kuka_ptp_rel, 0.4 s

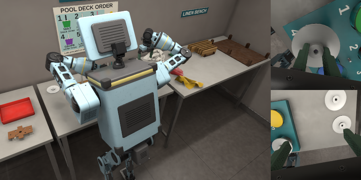R joints 142 85 -97 124 107 -109 41, 332 -414 264, 0 0 -100, 0 -100 0, 110. L joints 124 9 -103 129 -86 73 -14, 256 -1 113, 0 -1 -100, 73 -68 0, 28. Torso joints 458. Base. Camera -707 514 1086, 59 -49 -64, -58 -81 9

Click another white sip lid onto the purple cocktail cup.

R: PTP_REL {A1 -0.01, A2 0.00, A3 -0.02, A4 -0.04, A5 -0.02, A6 0.01, A7 -0.05}
L: PTP_REL {A1 -0.54, A2 -0.29, A3 -0.70, A4 0.01, A5 -0.96, A6 -0.33, A7 0.41}
L: GRIP(18.0)
